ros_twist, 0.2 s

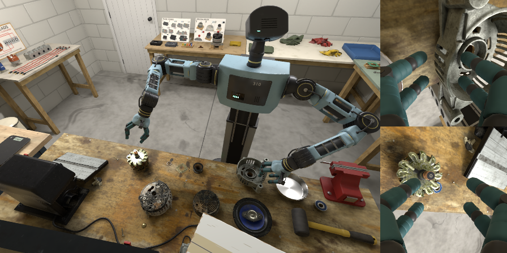R 454 -480 201, 46 -30 -84, 36 -80 48, 56, tips 19 -36 131, 19 36 131, -19 36 131, -19 -36 131. L 347 188 68, -3 -43 -90, -3 -90 43, 40, tips 18 28 131, 19 -28 131, -19 -28 131, -19 28 131. Base. Camera 932 42 885, -66 -29 -69, -38 93 -3

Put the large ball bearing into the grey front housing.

right_twist: {linear: {x: 0.000, y: 0.000, z: 0.000}, angular: {x: 0.00, y: 0.00, z: 0.00}}
right_gripper: {position: 0.055}
right_thumb: {thumb_x: 0.000, thumb_y: 0.000, thumb_z: 0.000}
right_index: {index_x: 0.000, index_y: 0.000, index_z: 0.000}
right_middle: {middle_x: 0.000, middle_y: 0.000, middle_z: 0.000}
right_ring: {ring_x: 0.000, ring_y: 0.000, ring_z: 0.000}
left_twist: {linear: {x: 0.000, y: -0.001, z: 0.014}, angular: {x: 0.00, y: 0.00, z: 0.00}}
left_gripper: {position: 0.040}
left_thumb: {thumb_x: 0.000, thumb_y: 0.000, thumb_z: 0.000}
left_index: {index_x: 0.000, index_y: 0.000, index_z: 0.000}
left_middle: {middle_x: 0.000, middle_y: 0.000, middle_z: 0.000}
left_ring: {ring_x: 0.000, ring_y: 0.000, ring_z: 0.000}
cmd_vel: {linear: {x: 0.000, y: 0.000}, angular: {z: 0.00}}
